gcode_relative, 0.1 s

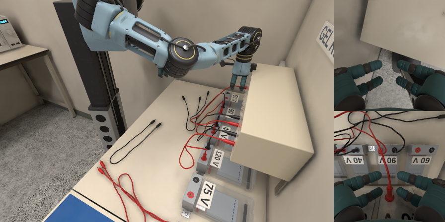R 576 -112 188, 5 -2 -100, 37 93 0, 26, tips 19 -21 109, 19 21 109, -19 21 109, -19 -21 109. L 224 247 56, 14 -1 -99, -6 -100 0, 24, tips 19 20 109, 19 -20 109, -19 -20 109, -19 20 109. Base. Camera 312 -768 580, -6 78 -63, 100 7 -2

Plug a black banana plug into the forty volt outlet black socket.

T1 G91 G1 X-1.0 Y0.2 Z-0.1 A0.0 B0.0 C0.0 S23.8
T2 G91 G1 X0.0 Y0.0 Z0.0 A0.0 B0.0 C0.0 S23.8
